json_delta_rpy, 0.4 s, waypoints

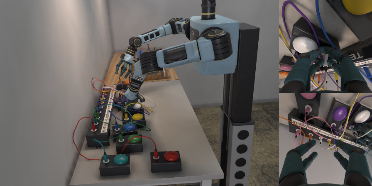R 507 -345 210, 47 29 -84, -51 86 1, 45, tips 19 -31 131, 19 31 131, -19 30 131, -19 -30 131. L 471 -164 71, 35 -32 -88, 67 74 0, 0, tips 19 2 131, 19 -7 132, -19 -10 129, -19 12 130. Base. Camera 355 1197 705, 3 -92 -38, -100 0 -8

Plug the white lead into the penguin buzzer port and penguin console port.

{"right": {"position": {"x": 1.2, "y": -0.3, "z": -0.9}, "rotation": {"roll": 0.0, "pitch": 0.1, "yaw": 0.0}, "thumb": {"thumb_x": 0.0, "thumb_y": -0.1, "thumb_z": 0.0}, "index": {"index_x": 0.0, "index_y": 0.1, "index_z": -0.1}, "middle": {"middle_x": 0.0, "middle_y": 0.1, "middle_z": -0.1}, "ring": {"ring_x": 0.0, "ring_y": 0.3, "ring_z": -0.1}}, "left": {"position": {"x": 1.8, "y": -0.8, "z": -11.3}, "rotation": {"roll": 0.8, "pitch": 0.6, "yaw": 1.7}, "thumb": {"thumb_x": 0.3, "thumb_y": -28.2, "thumb_z": -21.0}, "index": {"index_x": 0.0, "index_y": 42.4, "index_z": -37.2}, "middle": {"middle_x": 0.0, "middle_y": 37.3, "middle_z": -28.9}, "ring": {"ring_x": 0.0, "ring_y": -38.3, "ring_z": -29.5}}, "base": {"forward": 0.0, "left": -0.2, "turn_left": 0.0}}
